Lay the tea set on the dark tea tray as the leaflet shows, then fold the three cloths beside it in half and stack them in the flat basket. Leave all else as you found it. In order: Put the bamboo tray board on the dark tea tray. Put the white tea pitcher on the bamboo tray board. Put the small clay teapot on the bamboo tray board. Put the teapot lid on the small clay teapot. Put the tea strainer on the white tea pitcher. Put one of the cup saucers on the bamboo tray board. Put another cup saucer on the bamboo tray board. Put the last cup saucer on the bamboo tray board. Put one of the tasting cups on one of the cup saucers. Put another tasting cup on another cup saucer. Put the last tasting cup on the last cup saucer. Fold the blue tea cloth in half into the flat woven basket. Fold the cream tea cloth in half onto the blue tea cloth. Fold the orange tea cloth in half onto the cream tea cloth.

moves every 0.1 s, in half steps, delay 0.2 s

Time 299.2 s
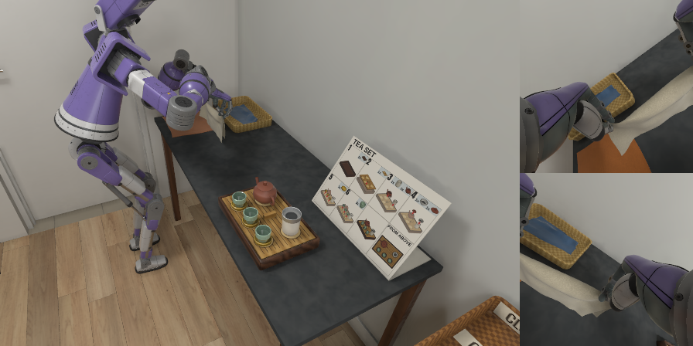C535 R460666599500600500589500546000t511550618i520538621m503557624r487547621e435624511 L437666642499600499411499455000t515463623i522452625m504455624r488453622e367672650

R512486522 L512484524e514494497
R509486520 L509488520e512494499
R506488517 L508490516e510496500
R505494511 L505492511e506496499
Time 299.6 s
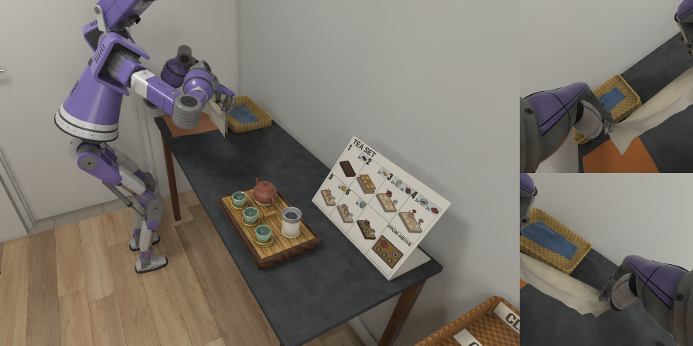C535 R462662604500600500589500546000t511550618i520538621m503557624r487547621e439625516 L440662648499600500411499454000t515463623i522452625m504455624r488453622e370671648

R504496507 L503494505e504498499
hold
L500500502
hold
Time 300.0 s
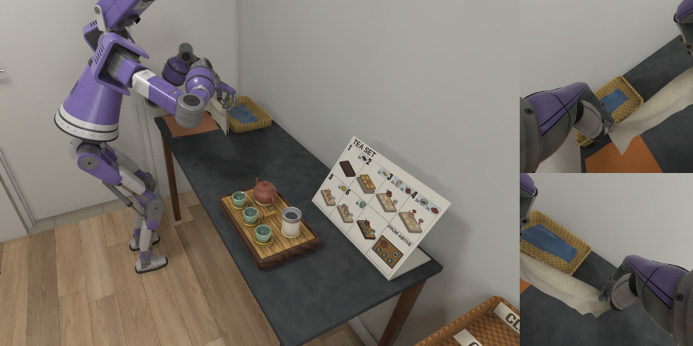C535 R463661606500600500589500546000t511550618i520538621m503557624r487547621e441626520 L441661650499600500411499454000t515463623i522452625m504455624r488453622e372670648

hold
hold
hold
hold
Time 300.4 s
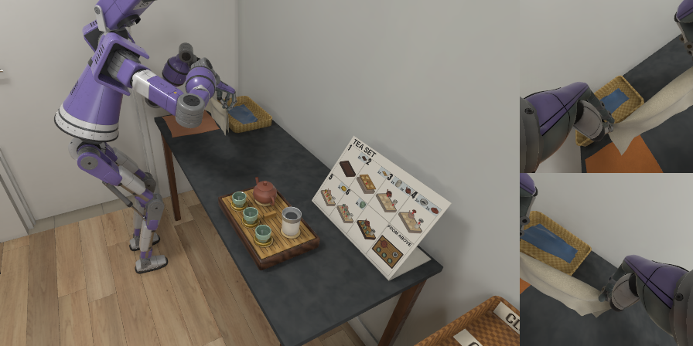C535 R463661606500600500589500546000t511550618i520538621m503557624r487547621e441626520 L441661650499600500411499454000t515463623i522452625m504455624r488453622e372669648

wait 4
R499502496 L499502494
R497504488 L497506488
R495508481 L497508480e492504500
R495512472 L495510472e491504504
R494514468 L494514468e490506502
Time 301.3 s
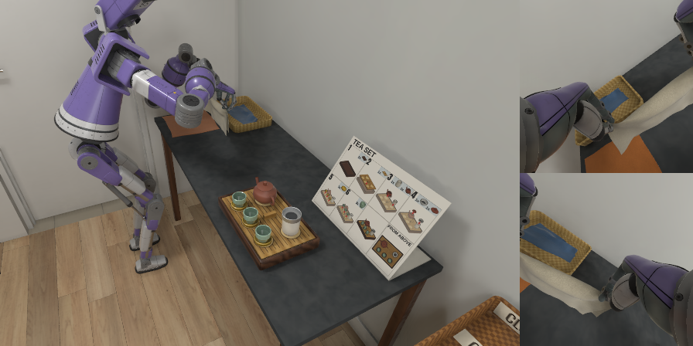C535 R463661605500600500589500546000t511550618i520538621m503557624r487547621e440626518 L440662649499600500411499454000t515463623i522452625m504455624r488453622e372670647

R492514469 L494514468e490506500
R494512468 L494514468e492506500
R494512468 L494512468e492506502
R494514467 L494514467e492506502
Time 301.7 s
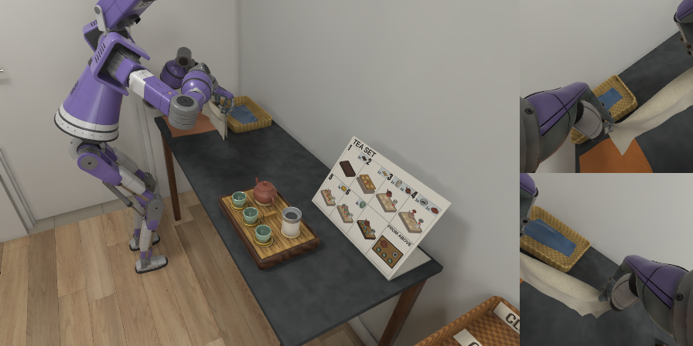C535 R461664599500600500589500546000t511550618i520538621m503557624r487547621e436623511 L439664642500600500411500454000t515463623i522452625m504455624r488453622e370671648

R494514468 L494514468500500498500e492504500
R494514468 L494514468e494504500
R492514467 L494514468e496502501
R492514467 L494514468e497502503
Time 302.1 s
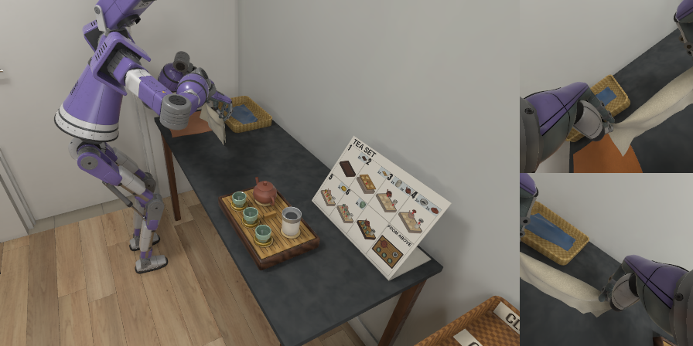C535 R460667592500600500589500546000t511550618i520538621m503557624r487547621e431620504 L438667635500600500411500454000t515463623i522452625m504455624r488453622e368672648

R494516468 L492516469e498500507
R495520472498502500500 L493520471e497500513
R494526477 L494524477e497500519
R494530483500500500500 L494530483e493502522
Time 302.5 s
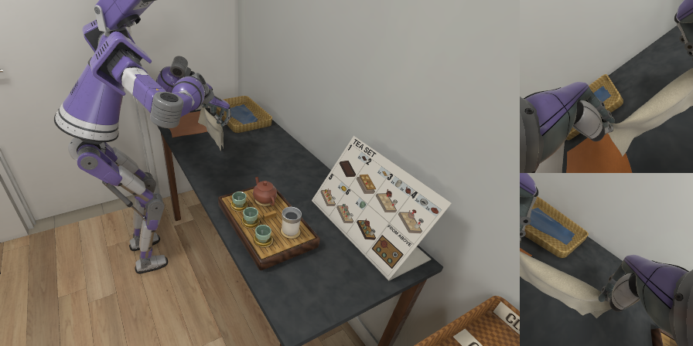C535 R458671584500600500589500545000t511550618i520538621m503557624r487547621e425614497 L436671628501600500411500454000t515463623i522452625m504455624r488453622e367672649

R493532487 L493534489e485506516
R494534491 L494534493e479508507
R497536497 L497534497
R502534501 L502534501
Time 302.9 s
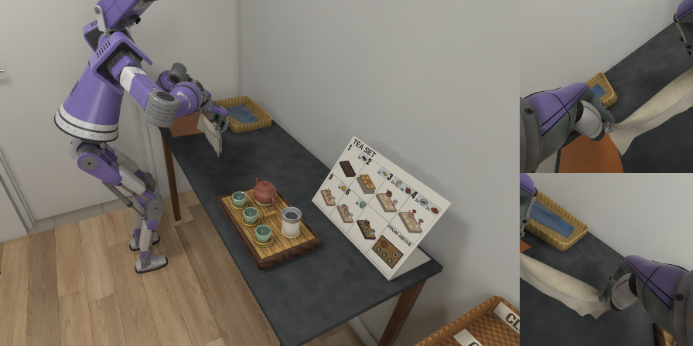C535 R457677581500600500589500545000t511550618i520538621m503557624r487547621e424614496 L435677624500600500411500454000t515463623i522452625m504455624r488453622e366673652

R507532504 L507532504
R514530507 L515530509
R519526510 L519526512
R522526513 L522526513
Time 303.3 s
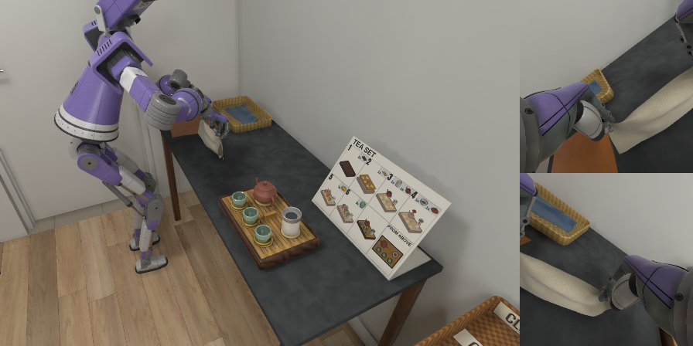C535 R457684581500600500589500545000t511550618i520538621m503557624r487547621e424617497 L435684624500600500411500454000t515463623i522452625m504455624r488453622e362674653

R524526513 L521526511
R523526511 L521524511
R521526511 L523524511
R521526511 L524526513
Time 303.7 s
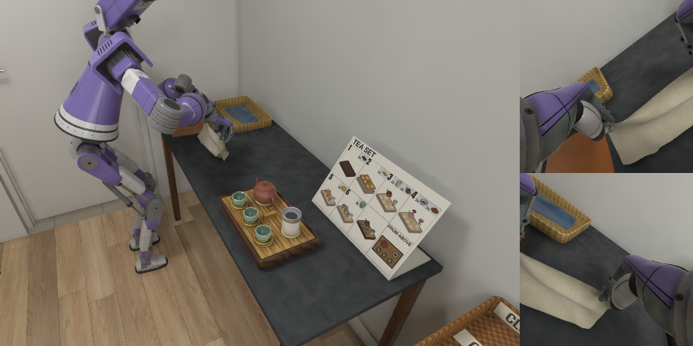C535 R462690583500600500589500545000t511550618i520538621m503557624r487547621e426622500 L440690627500600500411500454000t515463623i522452625m504455624r488453622e361674654

R522524513 L522526513
R522524513e510516516 L522526513
R523524511e511514518 L521524511
R523524511e509516518 L521524511
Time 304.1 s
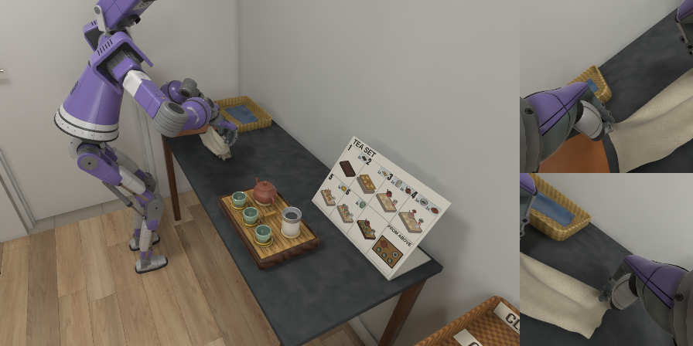C535 R467696586499600500589501545000t511550618i520538621m503557624r487547621e428627504 L445696630500600500411500454000t515463623i522452625m504455624r488453622e362674655

R521526511e509518518 L523524511
R522526513 L523526511
R523524511 L521524511
R521522511 L521524511
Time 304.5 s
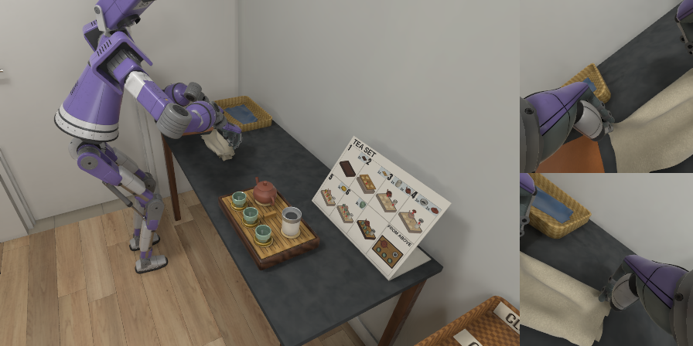C535 R472702588500600500589501545000t511550618i520538621m503557624r487547621e430631508 L450702632500600500411500454000t515463623i522452625m504455624r488453622e364673656

R519522512 L519524512
R516520508 L517520510
R514516507 L512514507
R509512504 L509510504
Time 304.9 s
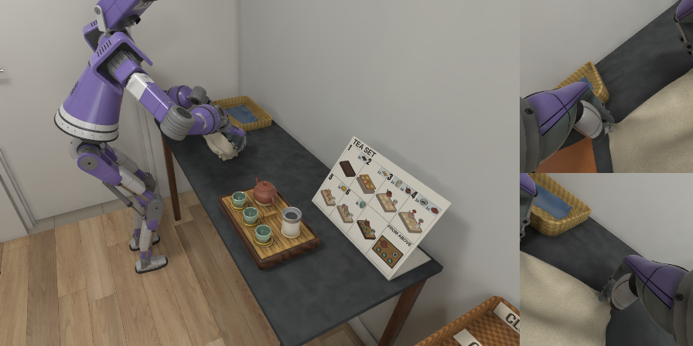C535 R477707591500600500589501545000t511550618i520538621m503557624r487547621e432635512 L455707634500600500411500454000t515463623i522452625m504455624r488453622e365672656

R505506503 L505508503
R502502501 L502506501
hold
L500500500
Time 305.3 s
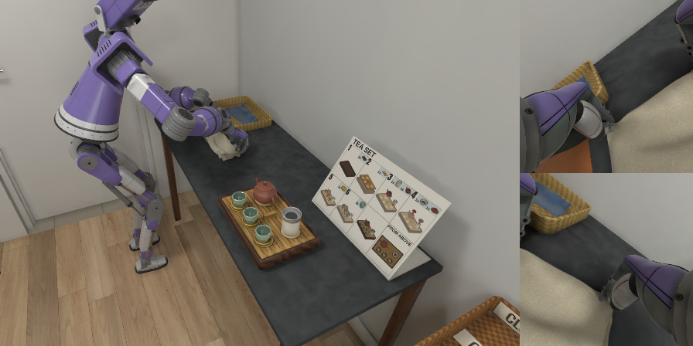C535 R478709592500600500589500545000t511550618i520538621m503557624r487547621e432636513 L456709635500600500411500455000t515463623i522452625m504455624r488453622e366672656

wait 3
Rt508521488i498486491
Rt507510496i500498498m501498498r499508502
Rt505485505i502521505m501511501r499518502
Rt503466507i502536505m500520502r498531501
Rt503462507i500537505m500520502r501522500
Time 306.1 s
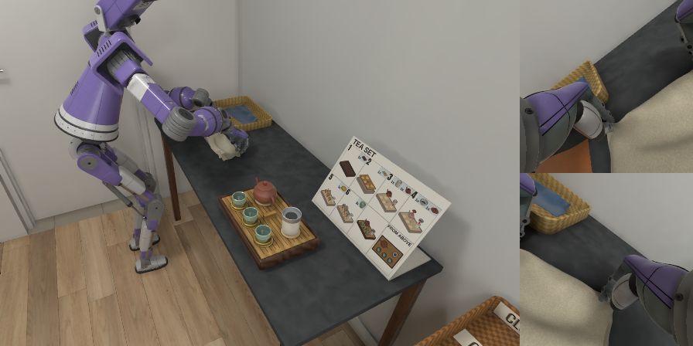C535 R479709592500600500589500545000t511551618i521540621m504558624r487551622e432636513 L456709635500600500411500454000t515463623i522452625m504455624r488453622e366672656

Rt502473504i499525502r502511498
Ri498510499r502505498
Rm500501500
hold
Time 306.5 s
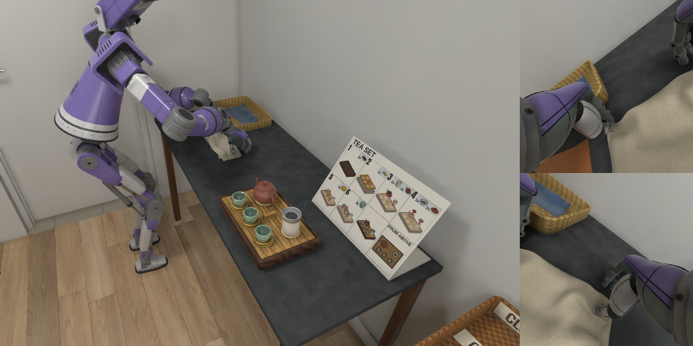C535 R479709592500600500589500545045t515517625i522576626m504578625r487575623e432636513 L456709635500600500411500454000t515463623i522452625m504455624r488453622e366672656

hold
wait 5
R500496500
R500492500
R500488500
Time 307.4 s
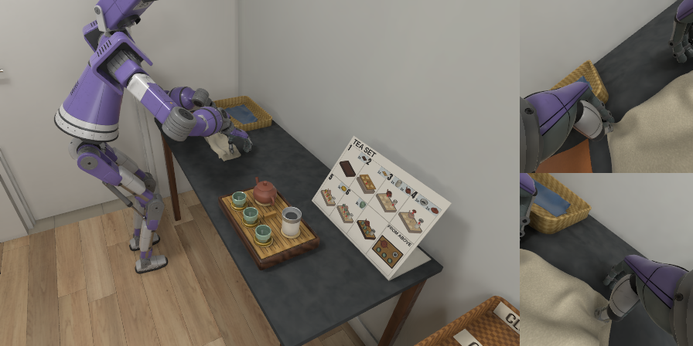C535 R479709592500600500589500545049t515515625i521579625m504579625r488578621e432636513 L456709635500600500411500454000t515463623i522452625m504455624r488453622e366672656

R496486501
R494486500500500498500
R491488498
R489492497502500500500
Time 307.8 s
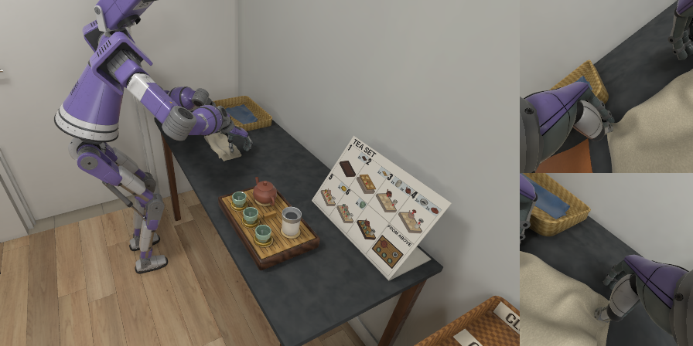C535 R478706592500600500589500545049t515515625i521579625m504579625r488578621e432634512 L456709635500600500411500454000t515463623i522452625m504455624r488453622e366672656

R488492495502500500500
R490494494
R491494496500500498500
R493496498
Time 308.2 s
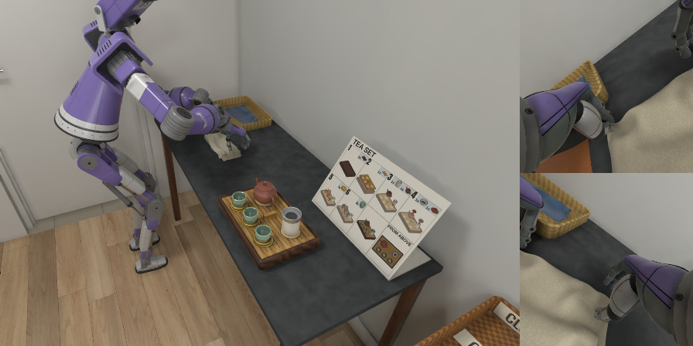C535 R476704591501600501589499545049t515515625i521579625m504579625r488578621e431634511 L456709635500600500411500454000t515463623i522452625m504455624r488453622e366672656

R494498500
R496500499
hold
hold
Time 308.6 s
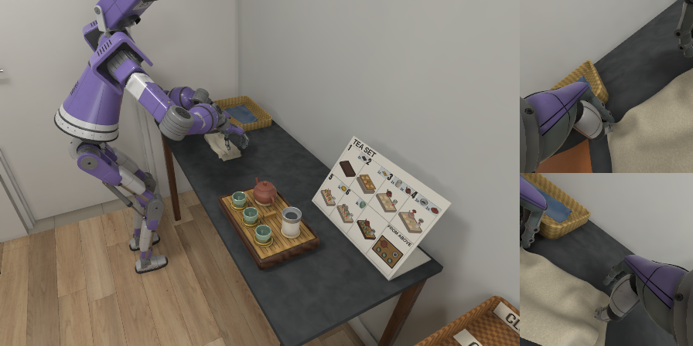C535 R474703591502600500589498545049t515515625i521579625m504579625r488578621e430633510 L456709635500600500411500454000t515463623i522452625m504455624r488453622e366672656

hold
R497500497t500506500i500495500m500495500r500495500
R496500493
R494502491t500506500m500495500
R491502490502500500500t500504500i500496500m500496500r500496500
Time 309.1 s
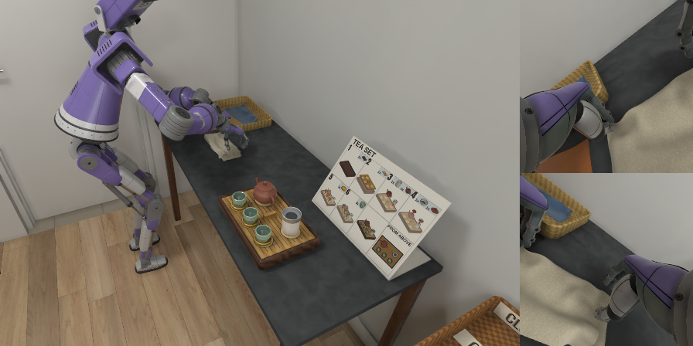C535 R474703590502600500589498545044t515518625i521577625m504576625r488576621e430633509 L456709635500600500411500454000t515463623i522452625m504455624r488453622e366672656

R491502490t501509498i500495499m500497499
R493502489t500501500i500499500m500498500r500499500
R493506489t500506499i500497500m500498500r500499500
R494508491t499497501i500500501m500500501
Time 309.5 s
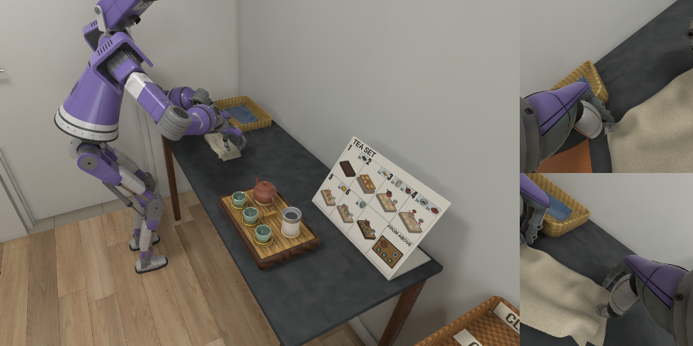C535 R472704588502600501589498545031t515525624i521571625m504571625r488571621e429632507 L456709635500600500411500454000t515463623i522452625m504455624r488453622e366672656

R497510495
R497512497
R498512499t500498500
R500512498
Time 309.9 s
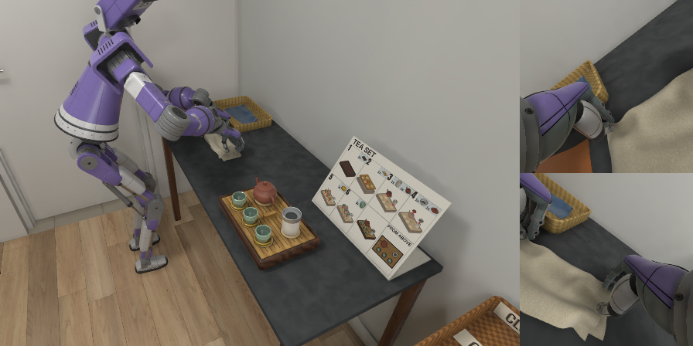C535 R471705586502600501589498545032t515524625i521571626m504571626r488571621e428632506 L456709635500600500411500454000t515463623i522452625m504455624r488453622e366672656

R500508500
R500506500
hold
hold
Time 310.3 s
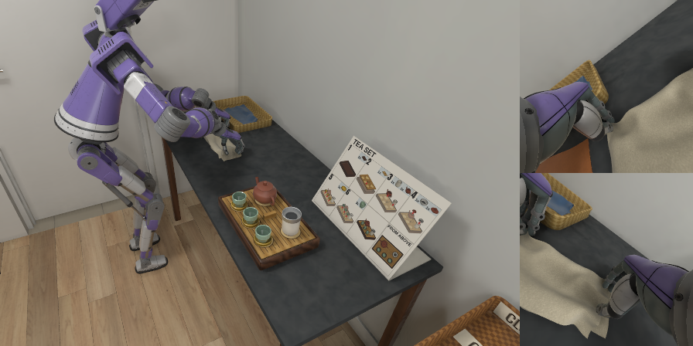C535 R471707586502600501589498545033t515523624i521571626m504571626r488571621e428632506 L456709635500600500411500454000t515463623i522452625m504455624r488453622e366672656

hold
R500500502
R500502502
R500504500
R500506500500498502500
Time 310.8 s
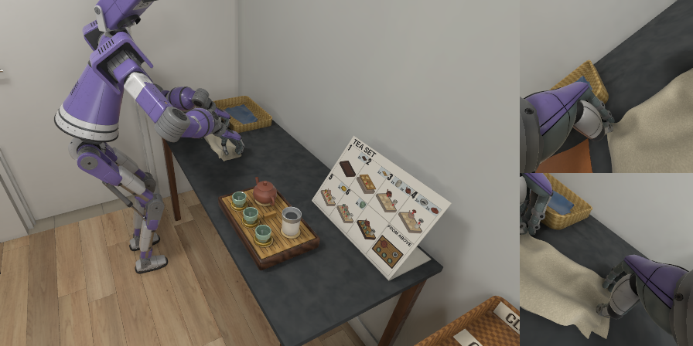C535 R471708586502600501589498545033t515523624i521571626m504571626r488571621e428633506 L456709635500600500411500454000t515463623i522452625m504455624r488453622e366672656

R500508500
R500506500
R500506500
R500506500
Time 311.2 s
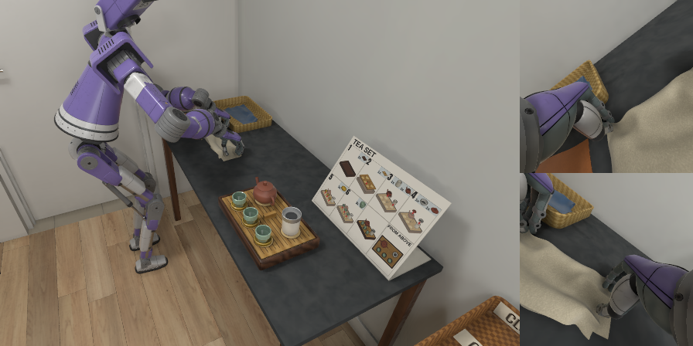C535 R471709586501600501589498546033t515523624i521571626m504571626r488571621e428633507 L456709635500600500411500454000t515463623i522452625m504455624r488453622e366672656

hold
R500500500m500500499
Rt501501500
hold
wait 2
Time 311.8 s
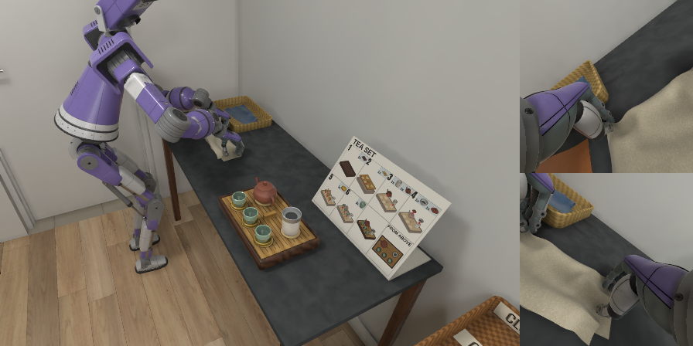C535 R471709586501600501589498546033t515523624i521571626m504571625r488571621e428633507 L456709635500600500411500454000t515463623i522452625m504455624r488453622e366672656

Rm500500501
Rt500506500i500494500m500496501r500496500
R500502500
R500504500i500494500m500495500r500496500
Rt500505500i500494500m500494500r500496500
Rt500505500i500494500m500494500r500496500
Rt500506500i500493500m500494500r500496500
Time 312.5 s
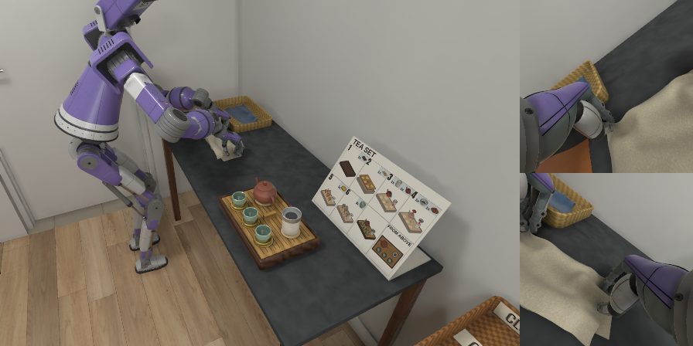C535 R471709586501600501589498546024t515527625i521565626m504566626r488567621e428633507 L456709635500600500411500454000t515463623i522452625m504455624r488453622e366672656

Rt500507500i500493500m500494500r500496500
Rt501508499i500493499m500494499r500496500
Rt501509499i500493499m500494499r500496500
Rt501503499i500493499m500495500r500496500
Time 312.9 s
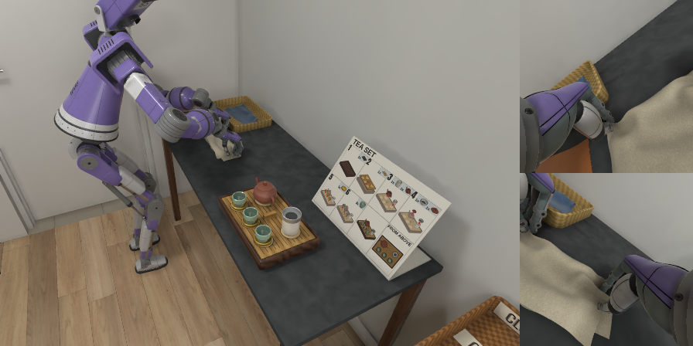C535 R471709586501600501589499546012t514530625i521556626m504558626r488561621e428633507 L456709635500600500411500454000t515463623i522452625m504455624r488453622e366672656

R502502500m500496500r500496500
Ri500495499m500496500r500496500
R502504500m500495500r500496500
Rm500495500r500496500
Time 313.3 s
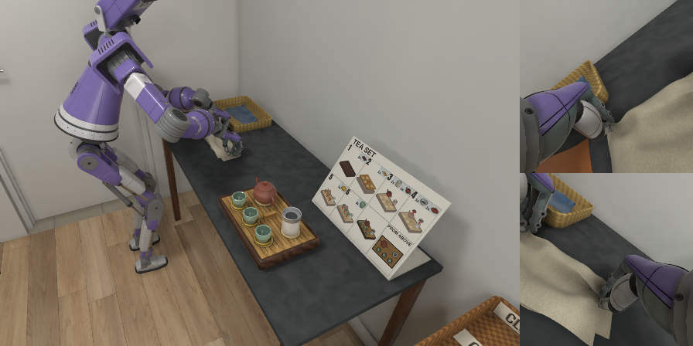C535 R471709586501600501589499546004t515532625i521550625m504553625r488557621e428633507 L456709635500600500411500454000t515463623i522452625m504455624r488453622e366672656

Rt500503500i500499500m500497500r500495500
Rt501519494i499492496m500496497r500493500
Rt503534486i498483492m501492495
Rt506544476i497476487m501489493
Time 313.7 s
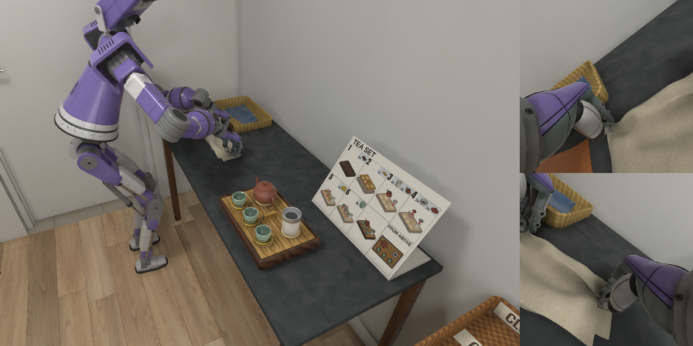C535 R471709586501600501589498546000t515533625i521548625m504549625r488551622e428633507 L456709635500600500411500454000t515463623i522452625m504455624r488453622e366672656

Rt506541477
Rm500489493
R500504500t506540477i496475486m500488493
Rt506541477
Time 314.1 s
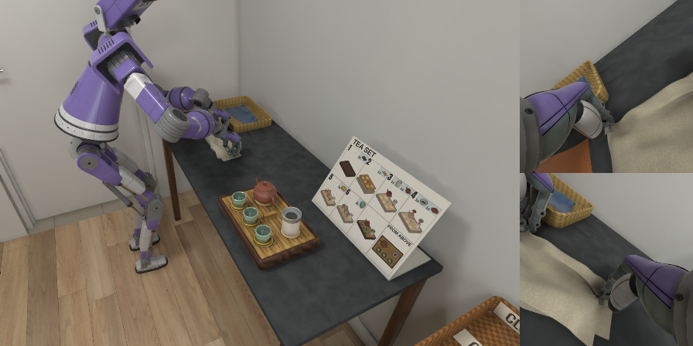C535 R471710586501600501589498546000t515537624i522549625m506548625r488547621e428634507 L456709635500600500411500454000t515463623i522452625m504455624r488453622e366672656

hold
Rm501488494
Rm502488494
Ri496474485
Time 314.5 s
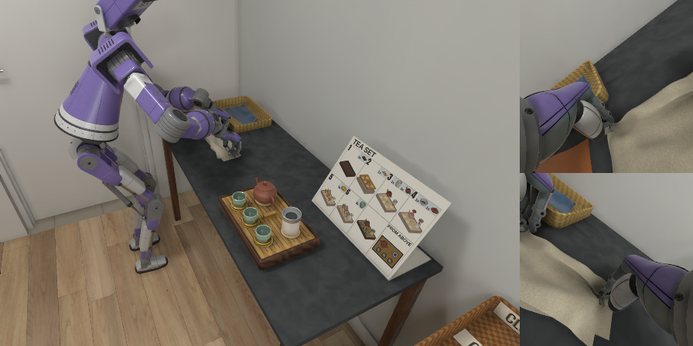C535 R471710586501600501589498546000t515538624i522549625m503548624r488547621e428634507 L456709635500600500411500454000t515463623i522452625m504455624r488453622e366672656

Rm501488493
hold
hold
hold
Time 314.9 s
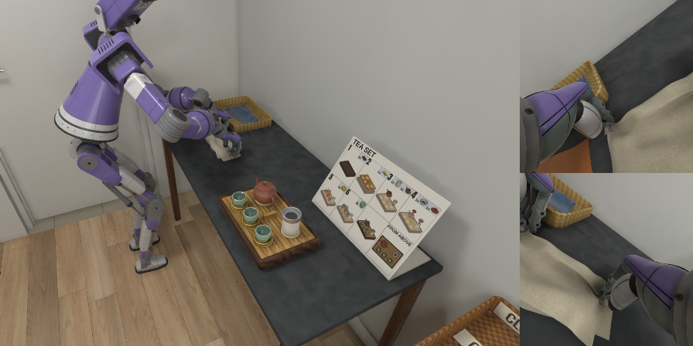C535 R471710586501600501589498546000t515538624i522549625m503547625r488547621e428634507 L456709635500600500411500454000t515463623i522452625m504455624r488453622e366672656

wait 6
R500502498 L500496500
R500498498 L498492499
R500490500498500500500 L498488499
R502484501 L496486499
R502480501 L496482499
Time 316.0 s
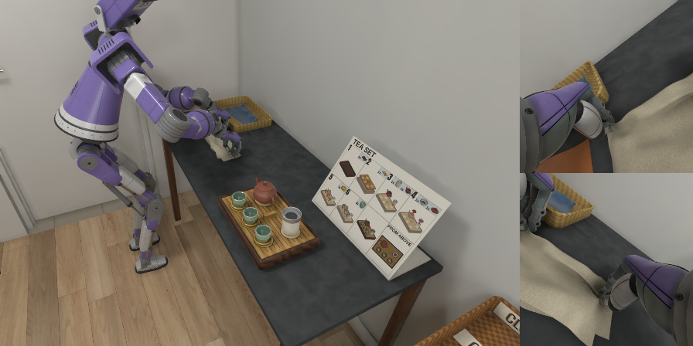C535 R471709586501600501589498546000t515538624i522549625m503547625r488547621e428633507 L456708635501600500411500454000t515463623i522452625m504455624r488453622e366672656

R502480500 L496482499
R502478500498502500500 L495482497
R500478502 L495480497
R502480501499500502500 L496482499
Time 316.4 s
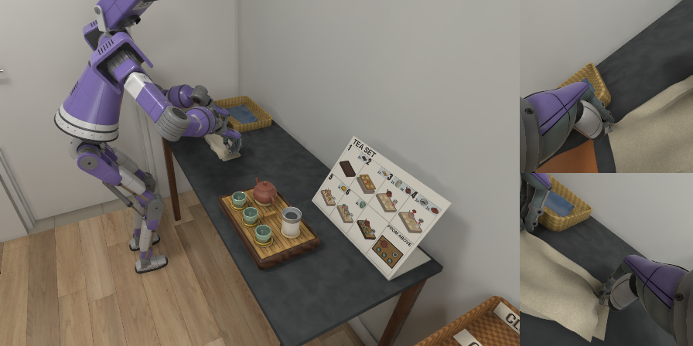C535 R471706586501600501589499546000t515538624i522549625m503547625r488547621e428632506 L455704635500600500411500454000t515462623i522452625m504455624r488453622e366672656

R502480501 L496480499
R502480501 L496480499500500502500
R502480501 L498480499
R502478501 L498480499
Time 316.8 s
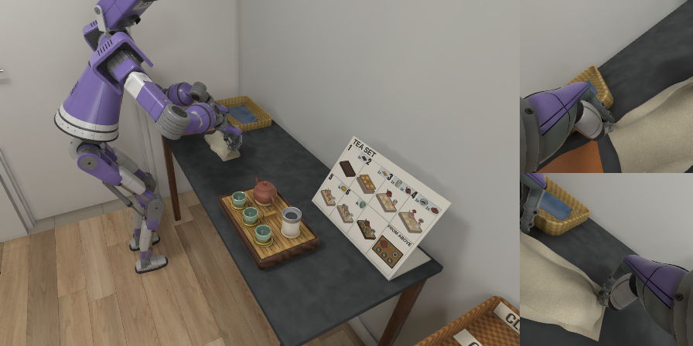C535 R472700586500600500589500545000t515538624i522549625m503547625r488547621e429630506 L454700634500600500411500454000t515462623i522452625m504455624r488453622e366672656

R502480501 L498482499
R502480501 L498480499
R502480501 L498480499
R502482501 L498482499
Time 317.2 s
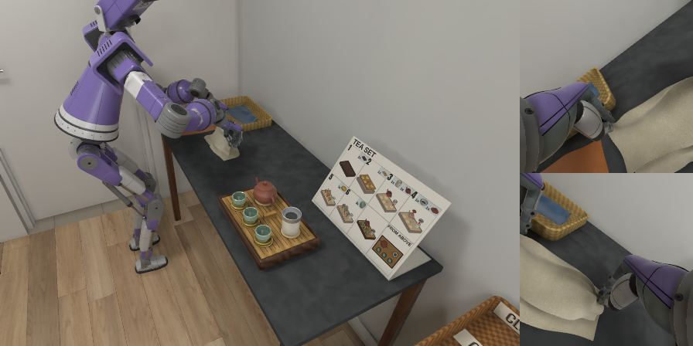C535 R472696587500600500589500545000t515538624i522549625m503547625r488547621e429628505 L454696634500600500411500454000t515462623i522452625m504455624r488453622e367671656

R502486501 L498486499
hold
R500498500 L500498500
hold
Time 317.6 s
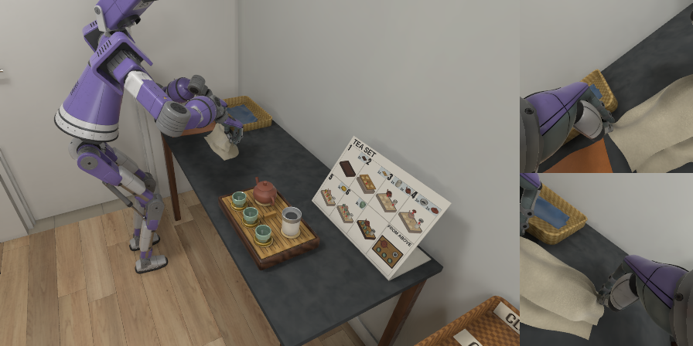C535 R473693587500600499589500545000t515538624i522549625m503547625r488547621e429627505 L453692634500600500411500454000t515462623i522452625m504455624r488453622e368671656

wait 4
R500492500 L500492500
R502482501 L498484500
R504472501 L499472502
R505464503 L497464503e513490509
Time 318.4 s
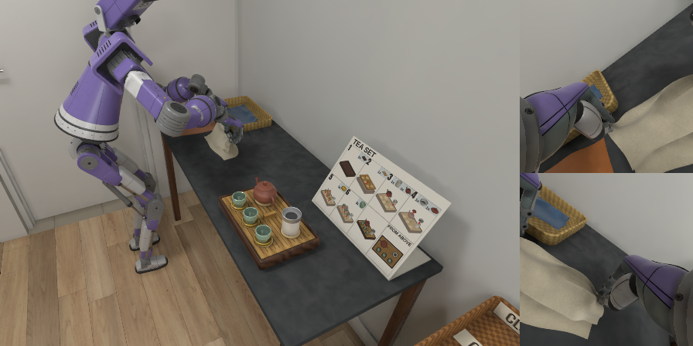C535 R473692587500600499589500545000t515538624i522549625m503547625r488547621e429626505 L453691634500600500411500454000t515462623i522452625m504455624r488453622e369671655

R505458503 L497458503
R505456505 L497456505
R504456507 L496456507
R502456510 L495458512
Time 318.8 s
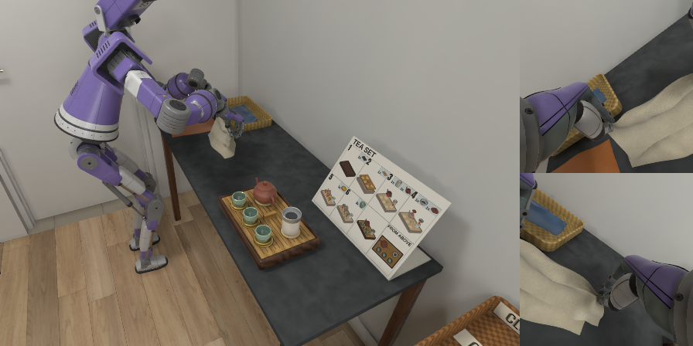C535 R474683587500600500589500545000t515538624i522549625m503547625r488547621e430623505 L452683635500600500411500454000t515462623i522452625m504455624r488453622e372668657

R502456516 L494460518
R500460523 L495462522
R499464529 L495464528
R496468532e520500524 L494468532500500500500
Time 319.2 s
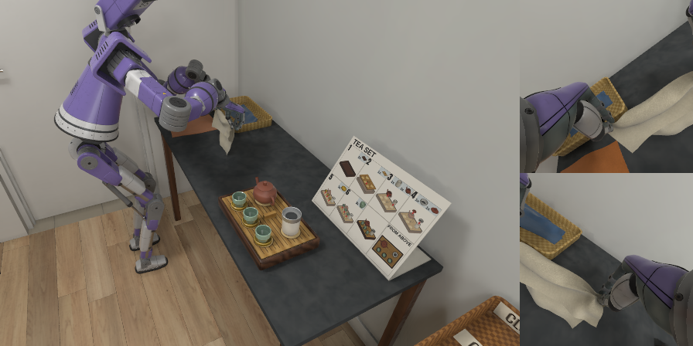C535 R474674590500600500589500545000t515538624i522549625m503547625r488547621e433622507 L451674638500600500411500454000t515462623i522452625m504455624r488453622e375666658

R494472534 L494470534e507486537
R495472536 L494472534e508478549
R495474536 L495474536e507476552
R495472536502500500500 L495474536e502474551
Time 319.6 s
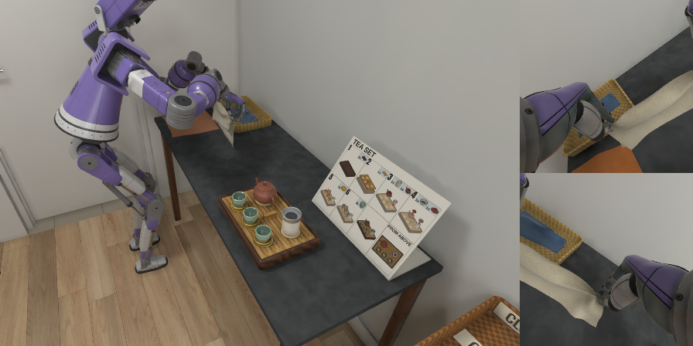C535 R474668596500600499589500545000t515538624i522549625m503547625r488547621e436623511 L450667643500600500411500455000t515462623i522452625m504455624r488453622e376664663

R495476538 L493478539e500474551
R496480540 L496480540e496474550
R496484542 L496484542e494482541
R497488544 L497488544
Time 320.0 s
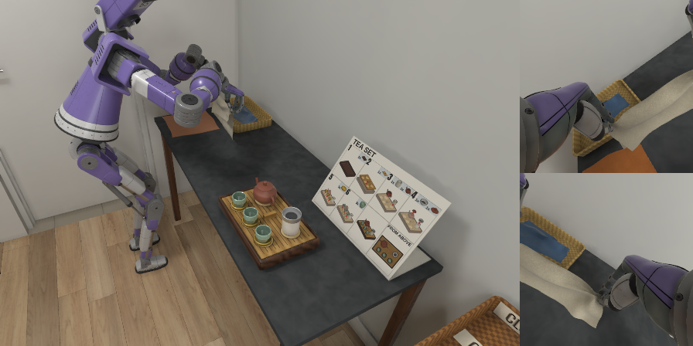C535 R473662604500600500589500545000t515538624i522549625m503547625r488547621e441624518 L449662651500600500411500455000t515462623i522452625m504455624r488453622e377659674

R497494544 L497492544
R499496544 L499494544
R499496546 L499498544
R499498544 L499500544
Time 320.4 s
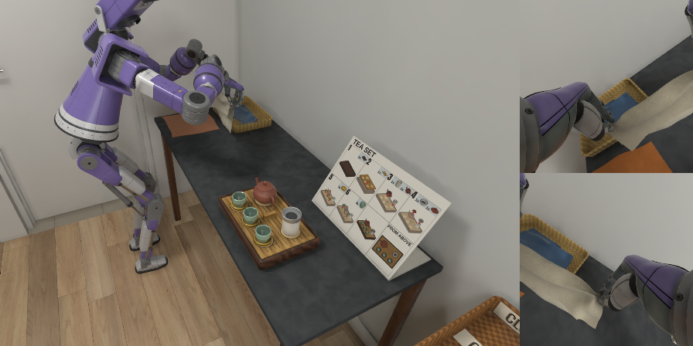C535 R472659614500600500589500545000t515538624i522549625m503547625r488547621e445627528 L448659661500600500411500455000t515462623i522452625m504455624r488453622e375656681

R499500546 L497500546
R499500546 L499500546
R499500546 L499500546
R497500546 L499500546
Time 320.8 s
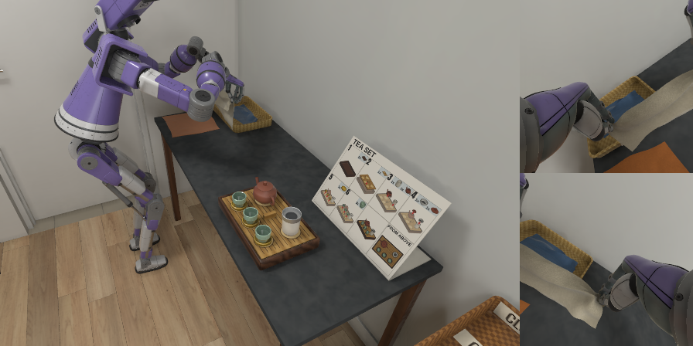C535 R472659624500600500589500545000t515538624i522549625m503547625r488547621e448628538 L448659671500600500411500455000t515462623i522452625m504455624r488453622e371655686

R499498544e507496544 L499498544
R499498544e507494544 L499498544
R499498544 L499500544
R499500546 L499500546
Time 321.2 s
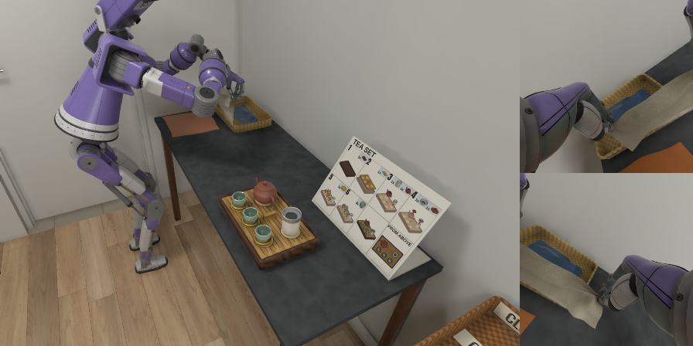C535 R472659635500600500589500545000t515538624i522549625m503547625r488547621e450629551 L448659682500600500411500454000t515462623i522452625m504455624r488453622e368653691

R499498544 L499498544
R499500544 L498498542
R499500537 L499500537
R498500533 L500500531
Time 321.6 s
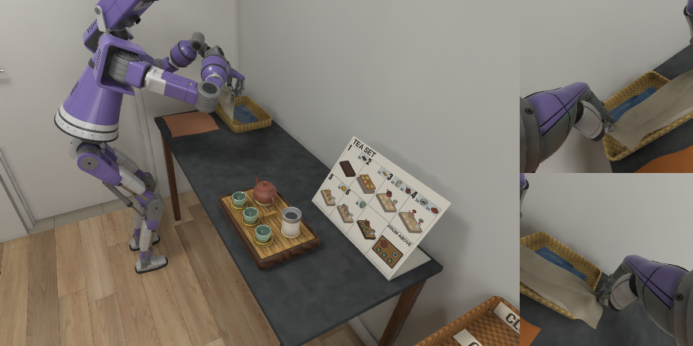C535 R471658644500600500589500545000t515538624i522549625m503547625r488547621e450629560 L448659691500600500411500455000t515462623i522452625m504455624r488453622e365652694

R498500525 L500500525
R500500518 L499500521
R500500515 L500500515
R500500510 L500500508
